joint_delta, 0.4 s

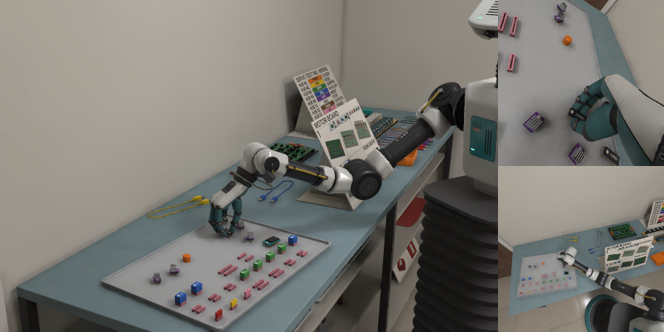R joints 49 12 67 13 -75 -6, 674 -330 22, 0 0 -100, 100 2 0, 11, tips 15 33 124, 23 59 125, 6 59 125, -10 40 64, -21 39 58. Torso joints 280. Base. Camera 1292 1087 722, -41 -85 -31, -90 44 0

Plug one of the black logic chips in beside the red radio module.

R519503505500471500489t501508498i499495499m500496499r500500497l501501497 B500500500
